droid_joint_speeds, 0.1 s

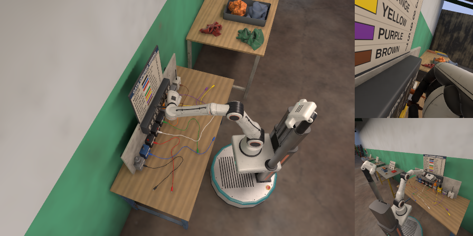R joints 13 25 86 -87 81 105, 670 -357 248, 26 -41 -87, -35 -88 31, 0, tips 24 51 154, 26 79 156, 9 64 89, -14 61 79, -31 60 72. Torso joints 466. Base. Camera 560 721 1819, 2 -50 -87, -100 5 -5

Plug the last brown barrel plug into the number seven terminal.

[0.01, 0.08, -0.12, 0.01, 0.01, -0.04, 1.00, 0.009, 0.014, -0.001, 0.004, -0.010, 0.000, 0.000, 0.000, 0.000, 0.000, 0.000, 0.000, 0.000, 0.000, 0.000, 0.000, 0.000, 0.000, 0.00]
